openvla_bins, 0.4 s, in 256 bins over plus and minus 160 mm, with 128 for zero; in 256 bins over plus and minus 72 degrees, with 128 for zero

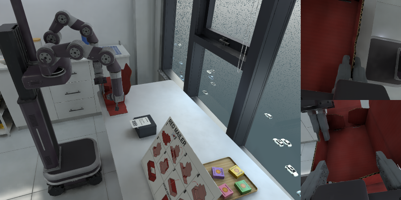R -266 -34 1495, -28 -6 96, 94 -21 26, 90. L -380 -56 1595, 16 98 6, -94 17 -29, 7. Base. Camera 838, 1 -85 -53

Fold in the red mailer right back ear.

124 127 130 128 128 128 205 128 128 128 128 128 128 0 128 128 128
